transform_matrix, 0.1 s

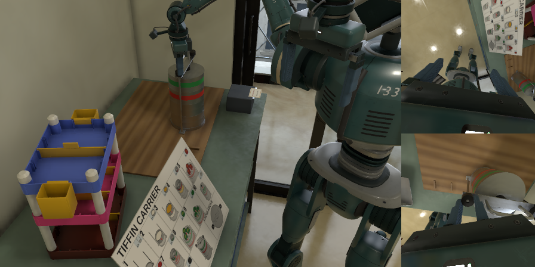R 131 -648 294, 0 0 -100, -53 -85 0, 27. L 352 16 587, 0 0 -100, 0 -100 0, 110. Base. Camera 889 318 916, -53 -60 -60, -75 67 -1
right matrix: 0.846 -0.532 -0.004 0.131 -0.532 -0.846 -0.001 -0.648 -0.003 0.003 -1.000 0.294; gripper: 0.027
left matrix: 1.000 0.001 0.000 0.352 0.001 -1.000 -0.001 0.016 0.000 0.001 -1.000 0.587; gripper: 0.110
base: 0.000 0.000 0.000

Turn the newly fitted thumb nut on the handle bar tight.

right matrix: 0.860 -0.510 -0.004 0.130 -0.510 -0.860 -0.001 -0.649 -0.003 0.003 -1.000 0.294; gripper: 0.042
left matrix: 1.000 0.001 0.000 0.352 0.001 -1.000 -0.001 0.016 0.000 0.001 -1.000 0.586
